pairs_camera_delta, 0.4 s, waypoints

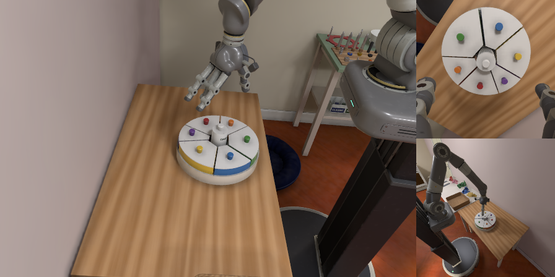R 55 -142 1013, -8 75 65, -79 35 -51, 152, tips 0 -90 176, 30 125 157, 0 90 178, -30 124 157. Camera 812, 9 -76 -65

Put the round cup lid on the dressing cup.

position x=-1 y=-1 z=-1 rotation rx=-0.5 ry=-0.1 rz=+0.1 thumb thumb_x=+0 thumb_y=-3 thumb_z=+0 index index_x=+0 index_y=+0 index_z=+0 middle middle_x=+0 middle_y=+1 middle_z=+0 ring ring_x=+0 ring_y=+0 ring_z=+0
